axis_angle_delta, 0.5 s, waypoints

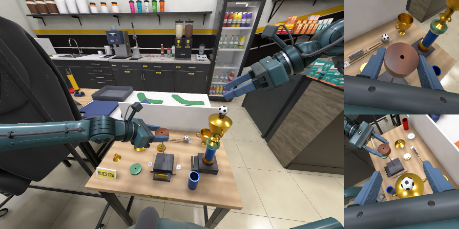R 416 -246 417, 42 64 -64, 84 -54 0, 74. L 452 -28 234, 34 -77 -53, -92 -40 0, 56. Base. Camera 116 -15 560, 81 -14 -57, -17 -99 0

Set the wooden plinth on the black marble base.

right position: 0.0 0.0 0.0; rotation: 0.22 0.41 -0.89 0.1
left position: 0.1 0.1 -11.1; gripper: 4.6
base: 0.0 0.0 0.0
